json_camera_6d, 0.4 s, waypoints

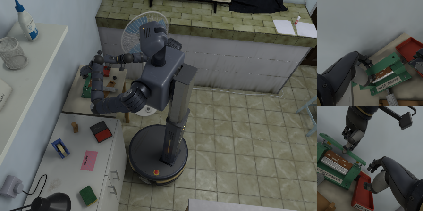R -417 -287 1769, -60 41 68, -79 -41 -45, 39, tips 15 20 124, 24 74 125, 6 74 125, -10 41 66, -21 39 59. L -498 -202 1695, -5 57 82, 99 11 -2, 22, tips 15 -28 124, 24 -65 125, 6 -66 125, -10 -40 60, -21 -40 54. Base. Camera 1418, 4 -57 -82
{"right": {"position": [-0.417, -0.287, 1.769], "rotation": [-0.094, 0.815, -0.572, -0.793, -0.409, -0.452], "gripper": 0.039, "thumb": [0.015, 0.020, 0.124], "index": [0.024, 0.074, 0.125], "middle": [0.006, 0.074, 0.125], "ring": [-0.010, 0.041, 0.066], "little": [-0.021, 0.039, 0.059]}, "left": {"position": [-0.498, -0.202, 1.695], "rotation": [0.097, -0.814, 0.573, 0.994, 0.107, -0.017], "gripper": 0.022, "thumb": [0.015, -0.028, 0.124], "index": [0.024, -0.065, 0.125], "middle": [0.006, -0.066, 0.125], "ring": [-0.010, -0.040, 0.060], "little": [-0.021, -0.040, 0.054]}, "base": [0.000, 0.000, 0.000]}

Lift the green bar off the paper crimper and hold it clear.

{"right": {"position": [-0.417, -0.287, 1.769], "rotation": [-0.094, 0.815, -0.572, -0.793, -0.409, -0.452], "gripper": 0.039, "thumb": [0.015, 0.020, 0.124], "index": [0.024, 0.074, 0.125], "middle": [0.006, 0.075, 0.125], "ring": [-0.010, 0.041, 0.067], "little": [-0.021, 0.039, 0.059]}, "left": {"position": [-0.501, -0.177, 1.642], "rotation": [0.090, -0.814, 0.574, 0.982, 0.168, 0.083], "gripper": 0.009, "thumb": [0.016, -0.037, 0.122], "index": [0.023, -0.060, 0.124], "middle": [0.006, -0.062, 0.124], "ring": [-0.010, -0.042, 0.056], "little": [-0.021, -0.041, 0.052]}, "base": [0.000, 0.000, 0.000]}
